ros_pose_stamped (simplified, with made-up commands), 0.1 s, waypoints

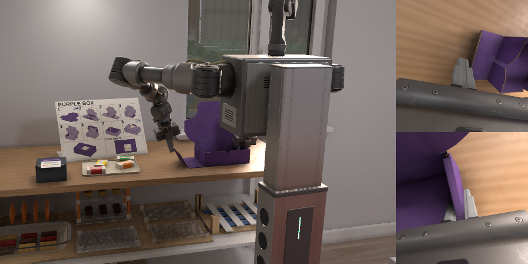R 546 -132 20, 40 -2 -91, -4 -100 0, 9. L 540 234 77, 17 -29 -94, -5 -96 29, 0. Base. Camera -1328 832 647, 90 -35 -24, -36 -93 3
right_pose: {position: {x: 0.5461, y: -0.1321, z: 0.0201}, orientation: {x: 0.978, y: -0.019, z: 0.206, w: 0.006}}
right_gripper: {position: 0.0094}
left_pose: {position: {x: 0.5404, y: 0.2340, z: 0.0766}, orientation: {x: 0.985, y: -0.011, z: 0.086, w: 0.146}}
left_gripper: {position: 0.0000}
base: {forward: 0.0000, left: 0.0000, turn_left: 0.000}

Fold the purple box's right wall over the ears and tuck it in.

right_pose: {position: {x: 0.5488, y: -0.1327, z: 0.0130}, orientation: {x: 0.974, y: -0.020, z: 0.223, w: 0.008}}
right_gripper: {position: 0.0081}
left_pose: {position: {x: 0.5417, y: 0.2327, z: 0.0760}, orientation: {x: 0.986, y: -0.009, z: 0.087, w: 0.140}}
left_gripper: {position: 0.0024}
base: {forward: -0.0003, left: 0.0000, turn_left: 0.000}
